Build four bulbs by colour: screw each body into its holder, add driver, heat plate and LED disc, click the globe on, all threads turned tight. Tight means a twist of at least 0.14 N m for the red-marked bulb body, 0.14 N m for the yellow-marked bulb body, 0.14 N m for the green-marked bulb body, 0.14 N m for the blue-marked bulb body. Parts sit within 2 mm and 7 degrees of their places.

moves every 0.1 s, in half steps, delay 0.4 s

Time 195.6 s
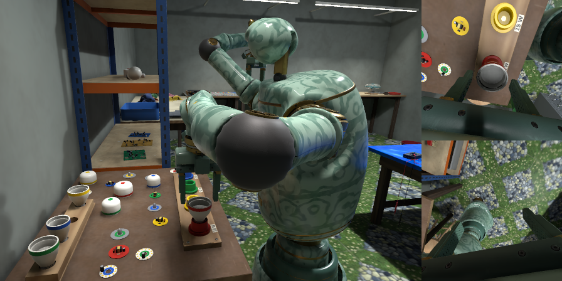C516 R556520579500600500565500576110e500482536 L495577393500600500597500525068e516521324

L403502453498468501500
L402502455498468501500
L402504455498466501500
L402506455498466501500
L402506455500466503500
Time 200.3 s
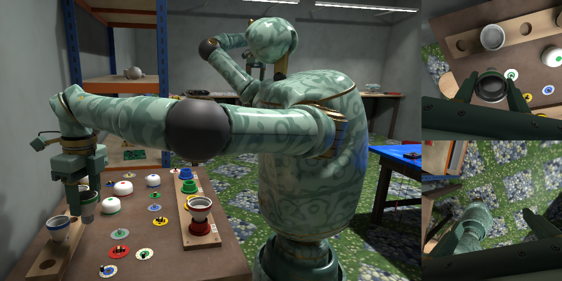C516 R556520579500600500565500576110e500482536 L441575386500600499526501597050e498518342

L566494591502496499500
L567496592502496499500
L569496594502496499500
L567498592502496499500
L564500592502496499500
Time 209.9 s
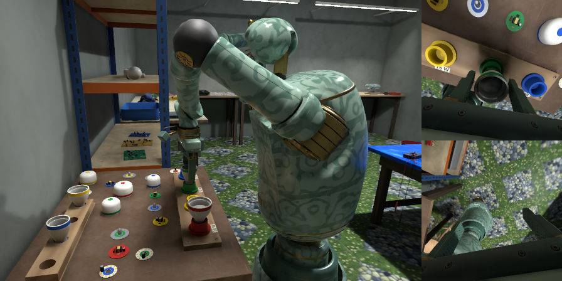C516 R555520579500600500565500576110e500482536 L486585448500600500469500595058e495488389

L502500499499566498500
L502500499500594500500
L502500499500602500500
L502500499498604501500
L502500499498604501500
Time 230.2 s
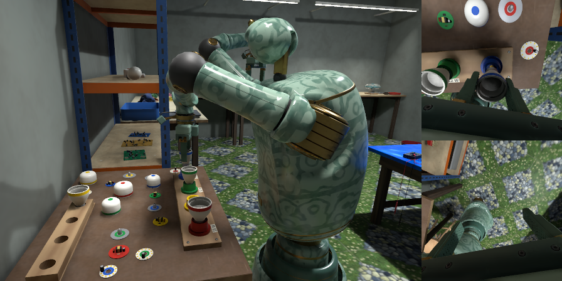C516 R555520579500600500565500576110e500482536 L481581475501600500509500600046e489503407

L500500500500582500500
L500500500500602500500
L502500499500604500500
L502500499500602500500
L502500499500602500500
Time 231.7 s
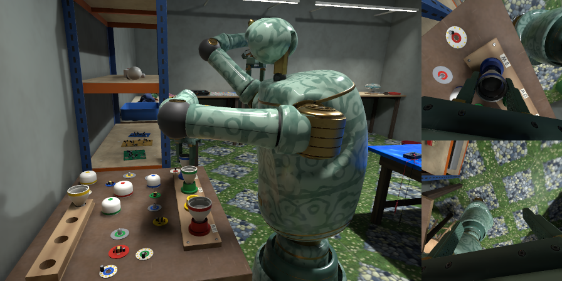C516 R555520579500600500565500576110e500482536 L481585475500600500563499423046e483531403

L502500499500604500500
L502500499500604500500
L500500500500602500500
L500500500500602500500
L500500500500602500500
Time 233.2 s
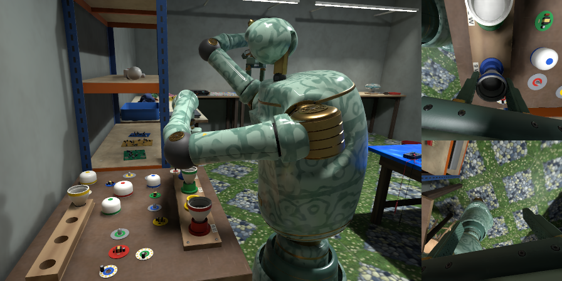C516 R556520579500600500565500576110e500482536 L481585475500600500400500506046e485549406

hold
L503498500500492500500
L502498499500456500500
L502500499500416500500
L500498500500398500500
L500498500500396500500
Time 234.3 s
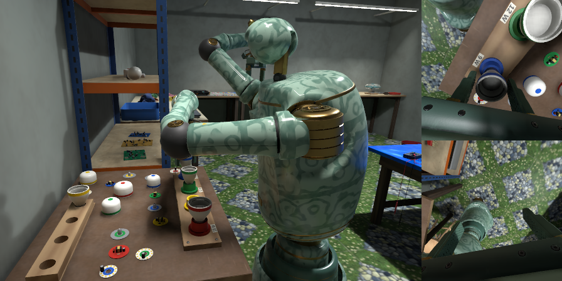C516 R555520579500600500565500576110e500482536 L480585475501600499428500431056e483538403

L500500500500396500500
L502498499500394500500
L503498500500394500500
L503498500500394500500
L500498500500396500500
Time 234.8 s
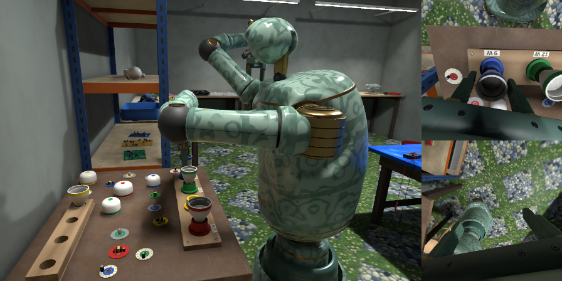C516 R555520579500600500565500576110e500482536 L480585475501600499529499404056e483528403

L500498500500394500500
L500498500500394500500
L500498500500396500500
L502498499500396500500
L503498500500396500500
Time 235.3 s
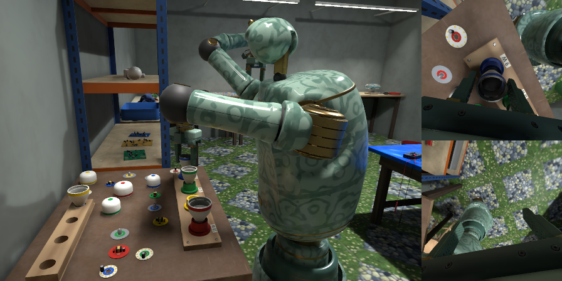C516 R555520579500600500565500576110e500482536 L480585475501600500593499464056e484516404

L501498502500396500500
L500498500500394500500
L502498499500394500500e508482506
L502500499500396500500e501498502
L500500500500394500500e499502498
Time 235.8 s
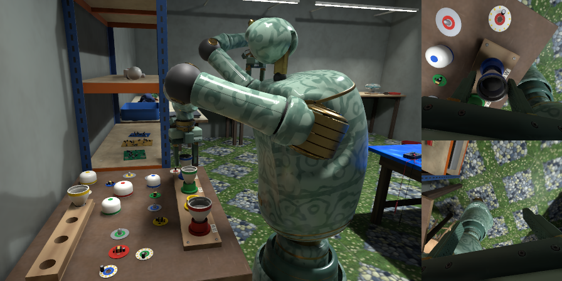C516 R555520579500600500565500576110e500482536 L481585475501600499576500566056e488506407

L500498500500394500500e497502497
L502498499501402502500
L502500499501440502500
L501500502500480500500
hold
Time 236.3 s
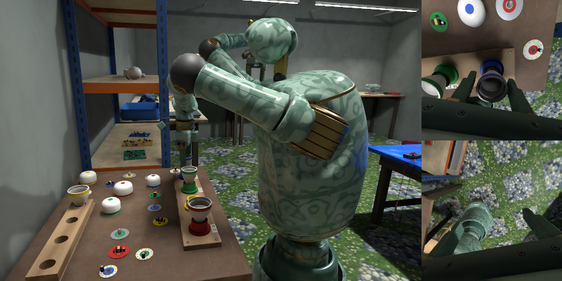C516 R555520579500600500565500576110e500482536 L480585475501600499495501600056e490503408

L502498499500500500484
L502498499
hold
hold
L500498500500508500500
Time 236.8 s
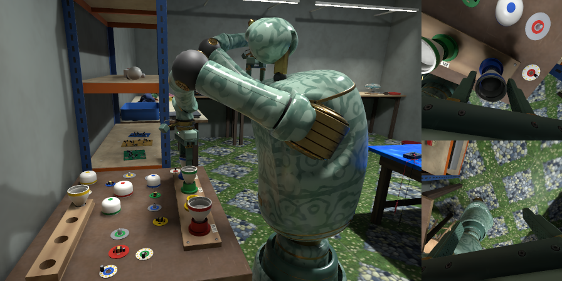C516 R555520579500600500565500576110e500482536 L480585475501600499459501591056e491501409

L500498500500544500500
L500498500500582500500
L500500500500600500500
L502500499502604499500
L502500499500604500500
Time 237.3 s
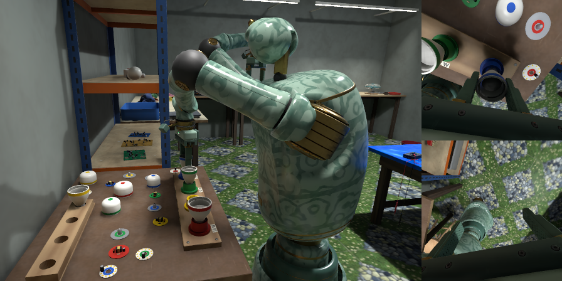C516 R556520579500600500565500576110e500482536 L481585475500600499472501596046e490503409

L502498499500604500500
L502498499500604500500
L502498499500602500500
L502498499500604500500
L502498499500604500500
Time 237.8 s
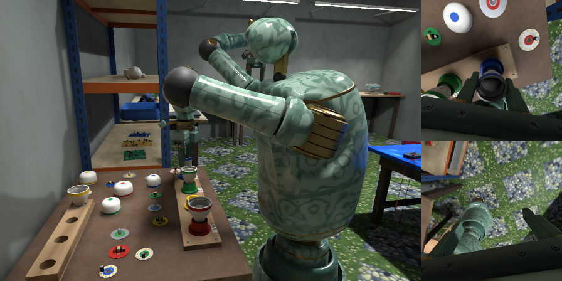C516 R555520579500600500565500576110e500482536 L481585475500600500555500583046e485514404

L502498499500604500500
L502498499500602500500
L502498499500604500500
L502498499500602500500e499546498
L502498499502604499500
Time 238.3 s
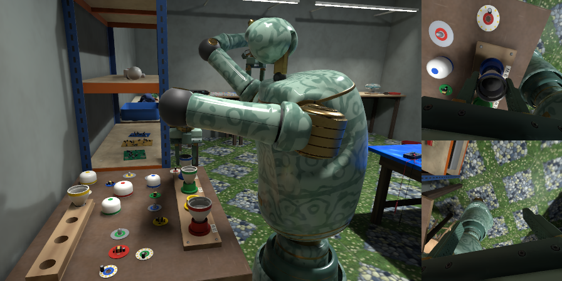C516 R555520579500600500565500576110e500482536 L481586475500600500600500501046e483525403

L502498499502604499500
L502498499500604500500
L500498500500604500500
L500498500500604500500e506542508
L500498500500602500500
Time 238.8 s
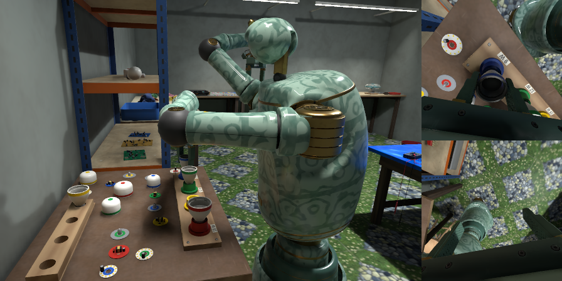C516 R555520579500600500565500576110e500482536 L481586475501600500557500418046e483537403

L500498500500602500500
L502498499502604499500
L500498500502604499500e507524505
L500498500502602499500e503508500
L500498500503602500500e500502497
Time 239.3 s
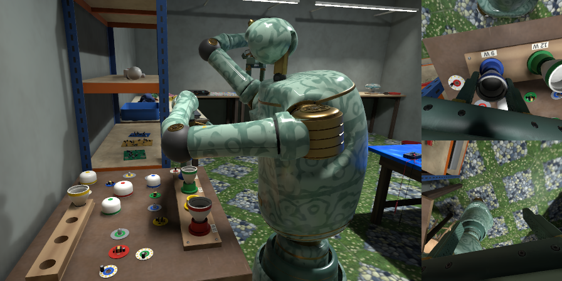C516 R555520579500600500565500576110e500482536 L481586475501600499454500411046e485547405

L500498500502604499500e500502497
L502498499502602499500e500504500
L502498499502604499500
L502498499499604498500
L502498499499598498500
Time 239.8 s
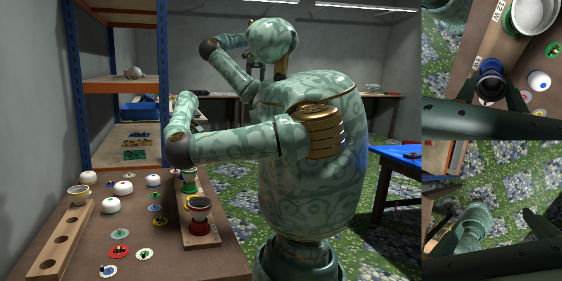C516 R556520579500600500565500576110e500482536 L481586475500600499401500489046e486550406

L502498499502562499500
hold
hold
hold
L502498499500500500510
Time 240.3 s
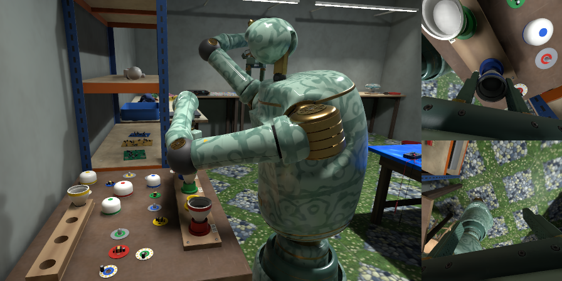C516 R555520579500600500565500576110e500482536 L480586475500600500426500567046e487555407

hold
hold
hold
L500500500499476498500
L500500500499434498500
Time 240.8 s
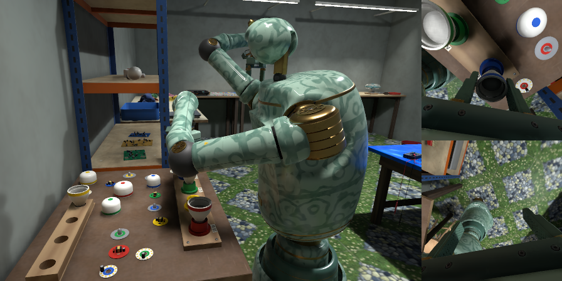C516 R555520579500600500565500576110e500482536 L480586475500600500427500568056e487555407

L502500499500404500500e489472491
L502498499501396502500
L503498500500396500500
L501498502500396500500
L500498500500396500500e492464494
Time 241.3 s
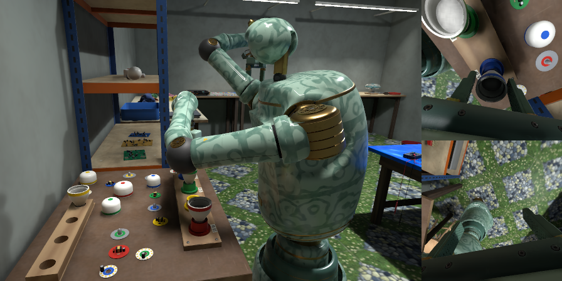C516 R555520579500600500565500576110e500482536 L480586475501600499405501532056e486551406

L500498500500396500500
L502498499500396500500
L502498499500396500500
L500498500500394500500
L500500500500396500500
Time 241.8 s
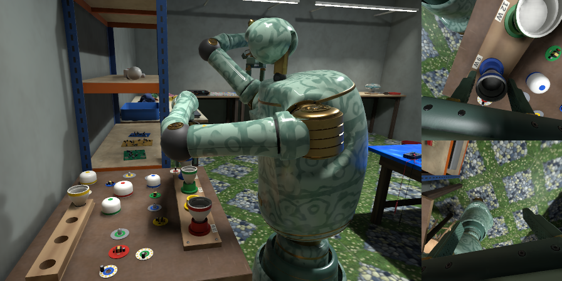C516 R555520579500600500565500576110e500482536 L481586475501600500421500439056e483541404

L500500500500398500500
L502498499500396500500e500468500
L502498499500396500500
L500498500500398500500
L501498502500398500500
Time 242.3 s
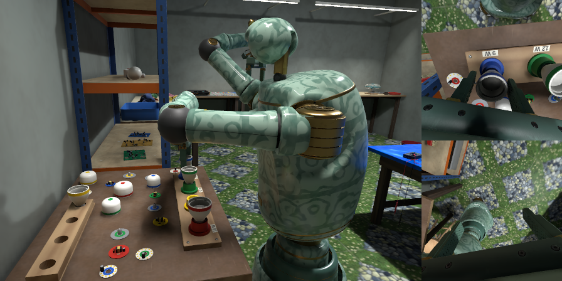C516 R555520579500600500565500576110e500482536 L480586475501600500507500400056e483530403

L503498500500396500500
L502498499500396500500
L502498499500396500500
L500500500500396500500
L500500500502396499500
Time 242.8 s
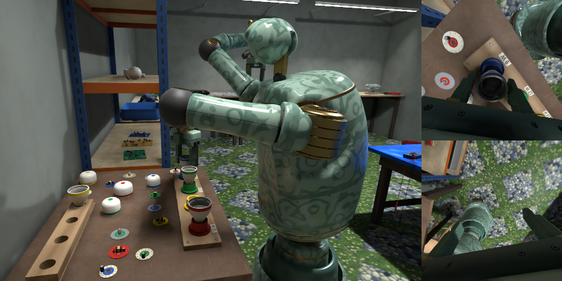C516 R555520579500600500565500576110e500482536 L481586475500600499587499451056e484520404

L500498500502396499500
L502498499500398500500
L502498499500396500500
L501498502500396500500e512474511
L500498500500396500500e504492505
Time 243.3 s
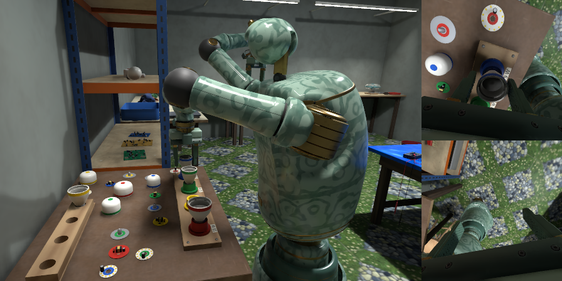C516 R555520579500600500565500576110e500482536 L480586475501600500589499545056e487509406

L502500499500396500500e500498500
L502500499500422500500e500500500
L501498502500462500500
hold
hold
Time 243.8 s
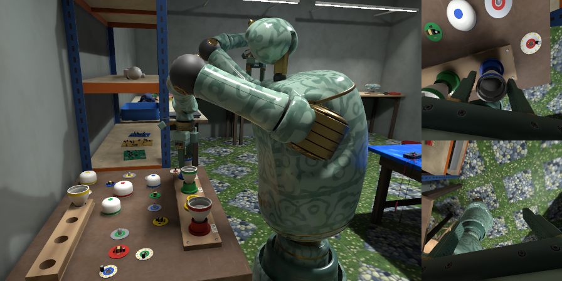C516 R555520579500600500565500576110e500482536 L480586475501600499511500599056e489503408

L502498499500502500484
hold
hold
L500500500
L500500500500524500500
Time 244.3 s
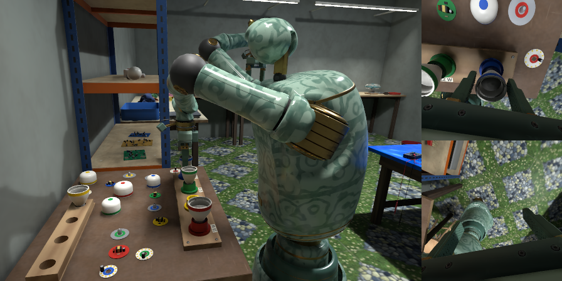C516 R555520579500600500565500576110e500482536 L481586475501600499495501600046e490503409

L500500500500566500494
L502500499500594500500
L502500499500604500500
L502500499500606500500
L502500499500606500500
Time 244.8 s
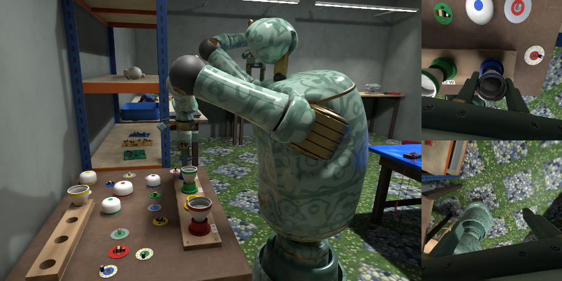C516 R555520579500600500565500576110e500482536 L481586475501600499526501596046e488506407

L502500499500604500500
L502500499500606500500
L502500499500606500500
L502500499500604500500
L502500499500604500500
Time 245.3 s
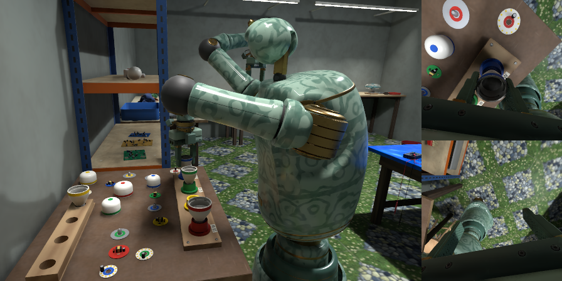C516 R555520579500600500565500576110e500482536 L481586475500600499592500540046e484518404

L502500499502604499500
L502500499502606499500
L500500497500604500500
L500500497500604500500
L499500498500604500500
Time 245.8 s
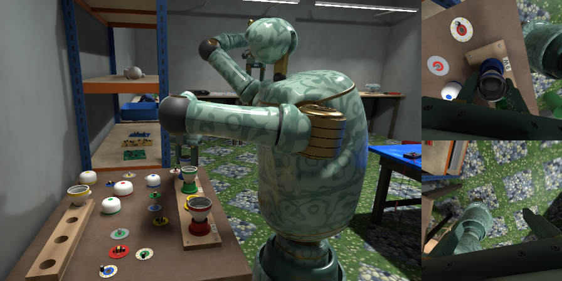C516 R555520579500600500565500576110e500482536 L481586475501600500577500436046e483529403

L500500500500604500500
L500500500500606500500e506544508
L500500500500606500500
L500500500500606500500
L500500500500606500500
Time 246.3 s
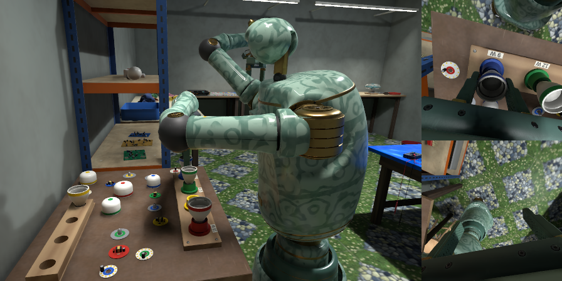C516 R556520579500600500565500576110e500482536 L481586475501600500490500401046e483539403

L500500500500606500500
L500500500502604499500
L500500500502604499500e503512500
L500500500502606499500e499498496
L500500500502606499500
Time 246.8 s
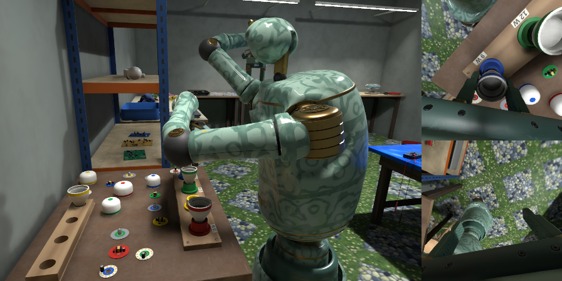C516 R555520579500600500565500576110e500482536 L481587475501600499416500446046e485549405

L502500499500604500500
L502500499500606500500
L502500499502584499500
L503500500500544500500
hold
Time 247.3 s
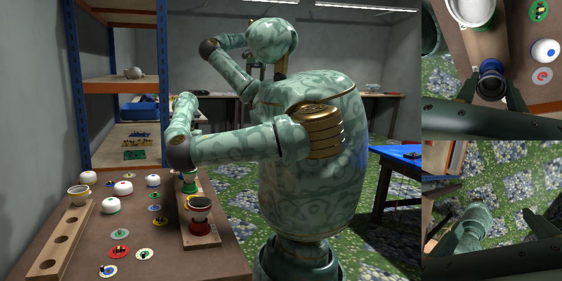C516 R556520579500600500565500576110e500482536 L480587475500600499408500540047e486553406

hold
L503500500500504500510
hold
hold
hold
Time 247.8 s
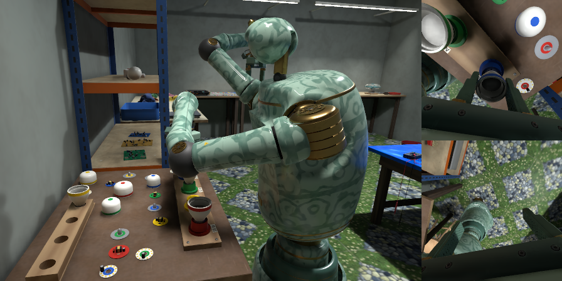C516 R555520579500600500565500576110e500482536 L480587475500600500429500570048e488556407

L500498500500494500500
L500498500500454500500
L502498499500412500500
L502500499500394500500
L500500500500390500500e488466489
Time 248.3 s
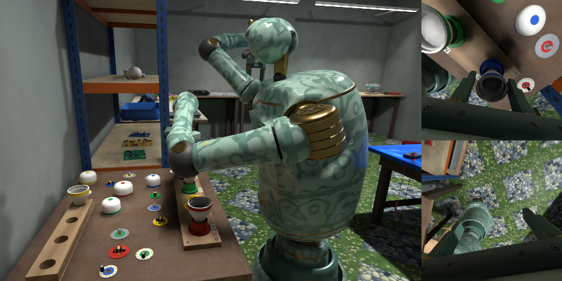C516 R555520579500600500565500576110e500482536 L481587475500600500426501567057e488556407

L500498500500390500500
L502498499500390500500
L502498499500390500500
L501498502500390500500e495466494
L501498502500390500500
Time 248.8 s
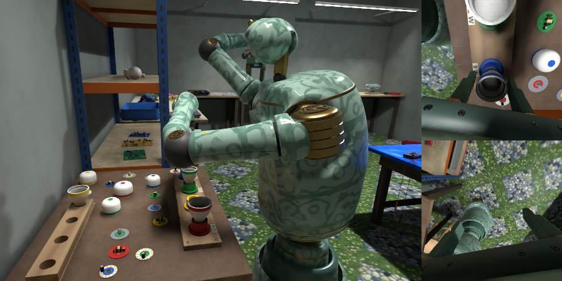C516 R555520579500600500565500576110e500482536 L480587475501600499401500484057e484546405

L500500500500390500500
L502498499501390502500
L502496499501396502500
L500482500500434500500
L500468500500476500500
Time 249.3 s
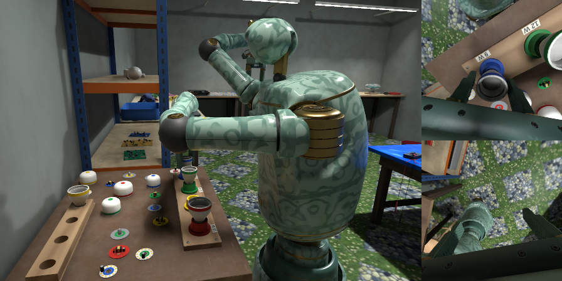C516 R555520579500600500565500576110e500482536 L480587475501600499474500403057e483535403

L502456499500486500500
L499452496500478500500
L488466476500472500500
L474482451500472500511
L462492427500472500500
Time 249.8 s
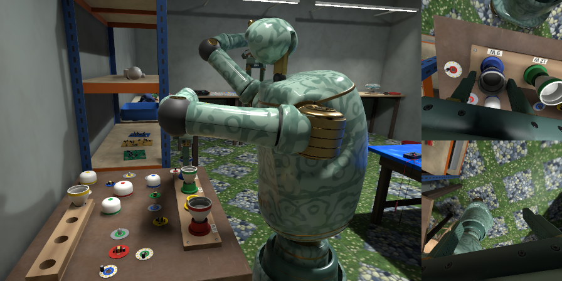C516 R555520579500600500565500576110e500482536 L480579475500600500520500402057e483525402

L455496412502470499500
L451496408500470500500
L450498406499472498500
L450500403499472498500
L450500403500470500500
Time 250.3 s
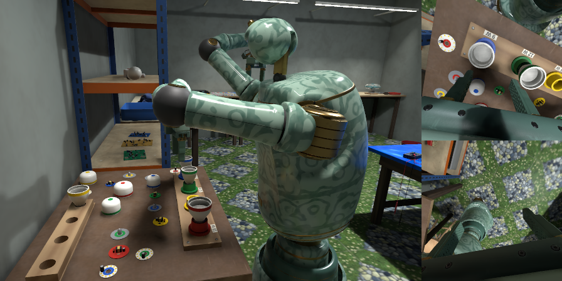C516 R555520579500600500565500576110e500482536 L471576458500600501546500411068e482519388

L451500405498470501500
L450502406498472501500
L450502406500472500500
L450502403499470498500
L450502403497470500500
